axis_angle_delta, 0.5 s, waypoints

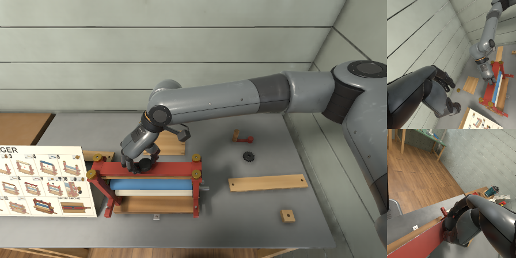R 389 141 292, 1 -1 -100, -48 88 -1, 30, tips 16 22 123, 26 69 125, 6 68 124, -13 40 59. L 375 350 608, 1 -1 -100, -82 57 -1, 37, tips 17 -20 124, 26 -74 125, 6 -74 125, -13 -40 67. Base. Head 0 50. Camera 127 0 768, 64 0 -77, 0 -100 0

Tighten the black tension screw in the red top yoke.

right position: -0.2 0.0 0.0; rotation: 0.01 0.00 -1.00 45.6; gripper: 1.5; thumb: 0.3 2.6 -0.8; index: -0.1 -1.4 -0.4; middle: 0.0 -1.1 -0.4; ring: 0.0 0.2 -0.3
left position: 0.0 0.0 0.0; rotation: 0.26 -0.96 0.11 0.1; gripper: 3.7; thumb: 0.1 0.0 0.0; index: 0.0 0.0 0.0; middle: 0.0 0.0 0.0; ring: 0.0 0.0 0.0
base: 0.0 0.0 0.0
